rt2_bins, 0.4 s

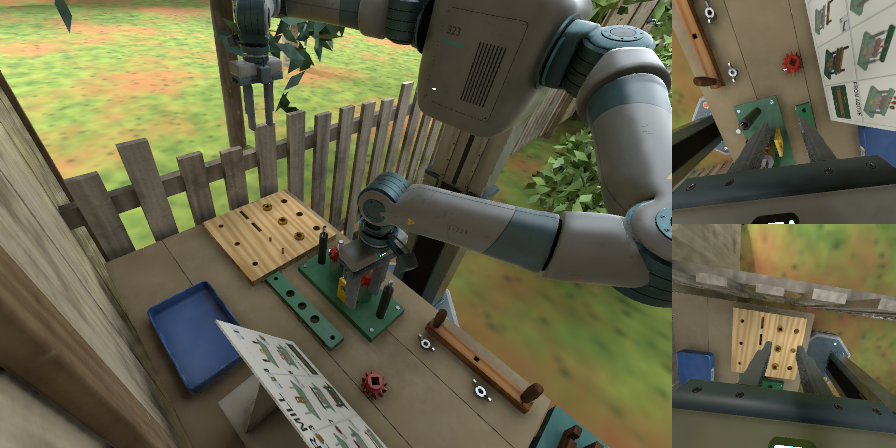R 450 -401 294, 0 0 -100, -100 -1 0, 45. L 549 135 135, -1 0 -100, 99 -12 -1, 55. Base. Camera 896 358 683, -55 -52 -66, -73 67 9

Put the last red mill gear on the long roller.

0 128 128 128 128 128 128 165 149 173 103 129 129 73 145 128 128 128
